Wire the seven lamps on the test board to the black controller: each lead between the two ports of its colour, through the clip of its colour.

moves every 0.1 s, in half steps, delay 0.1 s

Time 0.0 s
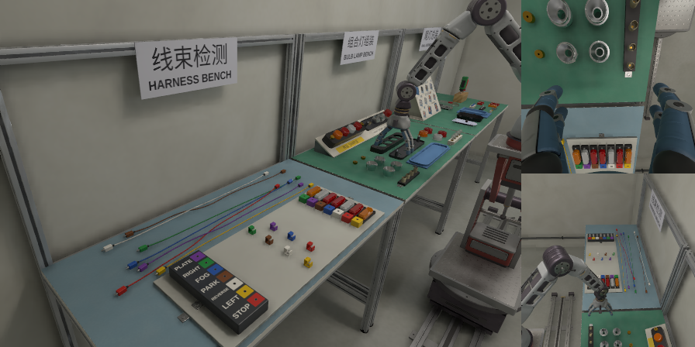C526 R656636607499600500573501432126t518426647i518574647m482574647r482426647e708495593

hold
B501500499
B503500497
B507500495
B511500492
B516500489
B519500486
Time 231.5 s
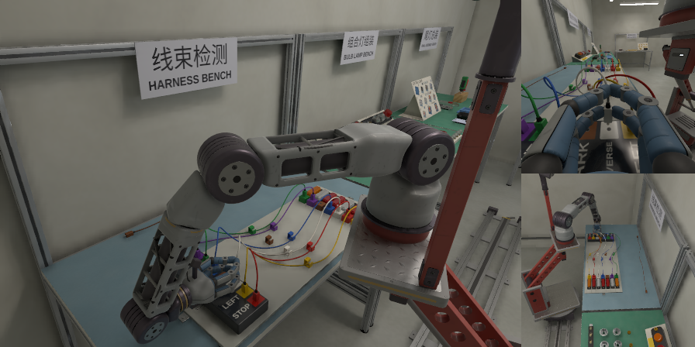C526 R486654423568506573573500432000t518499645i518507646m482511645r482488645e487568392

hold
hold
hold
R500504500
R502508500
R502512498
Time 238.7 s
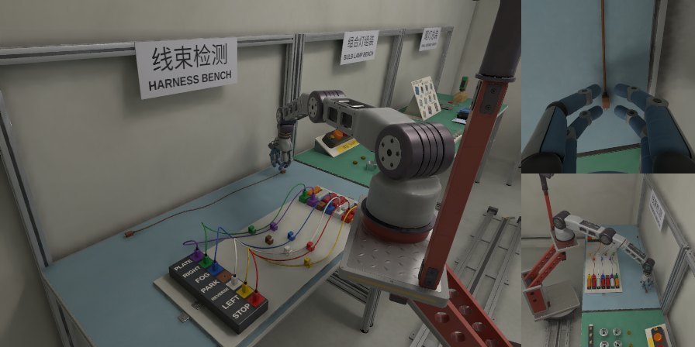C526 R530669620495599510432489572018t519483646i518517647m482517647r482483647e558573529

hold
hold
R500510500
R500522498
R500528498
R500524498
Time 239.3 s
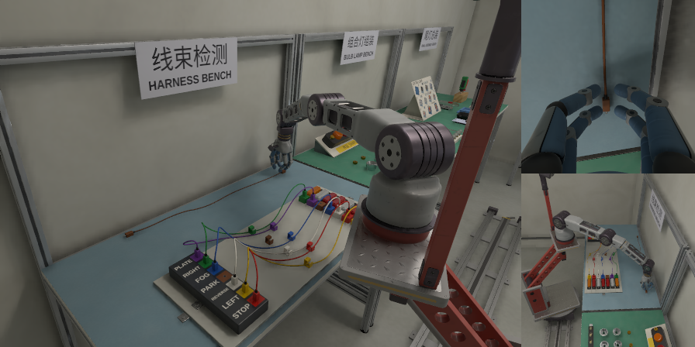C526 R530671620495599510431489572018t519483646i518517647m482517647r482483647e558576529

R500522500
R500520500t500501500i500498500m500498500r500502500
R500516500t500505500i500495500m500495500r500505500
R500510500i500495500r500505500
Rt500504500i500495500m500495500r500505500
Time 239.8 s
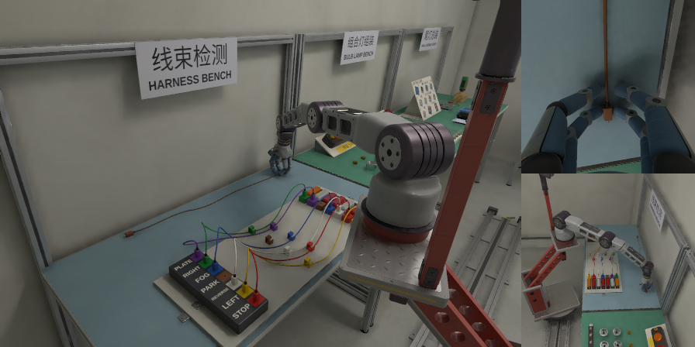C526 R530676620495599510431489572015t519484646i518515647m482515647r482485647e559582528

R500508500t500504501i500495500m500500499r500501500
Ri500495500
Rt500504501i500495500
Rt500505500i500495500
Rt500505500i500494500m500500501
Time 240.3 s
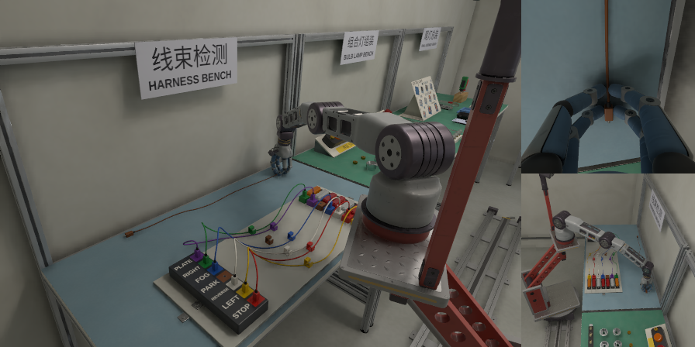C526 R531676619495599510431490572002t519490647i518508647m482515646r482486647e559582528

Rt500505500i500494500
Rt500506500i500493499
Rt500506499m500500499
Rt500510495i500484492m500487495r500513495
Rt500527483i500460472m500462478r500537478
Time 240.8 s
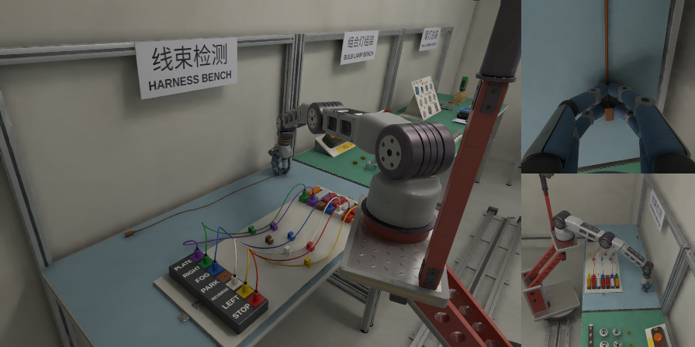C526 R531676619495599510431489572000t519494648i518506649m482516647r482486647e559582528

Rt499539468i500447446m500448457r500551455
Rt499542462i500445436m500446448r500554446
R500508498500500498500t500541463i500445437m500447449r500554447
Rm500448450
R500506498i500444438
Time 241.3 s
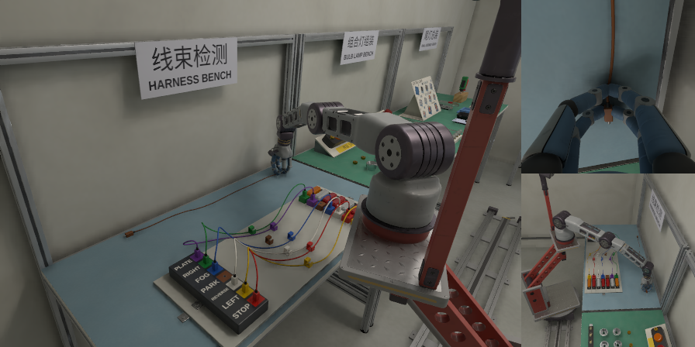C526 R530676620495599510431489572000t519497646i518505648m482511645r482489646e559583528

R506492499t500540465
R516472501498500500500
R529444497493500507500
R539424486484500513500
R546418467472500524500
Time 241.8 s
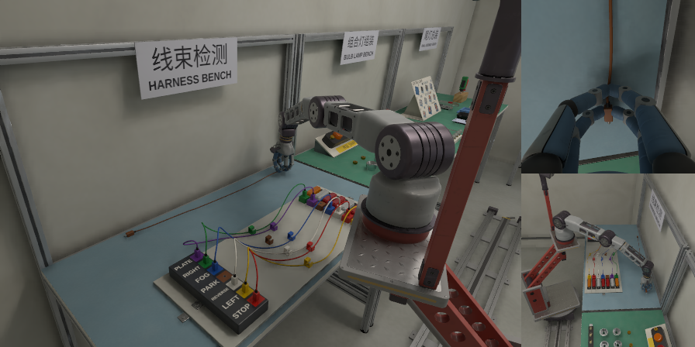C526 R533671619493599508432490572000t519497646i518505648m482511645r482489646e561575529

R547424451462500532500
R548428441456498535500
R549428439455496537500
R550432433455496539500
R555434424455496539500
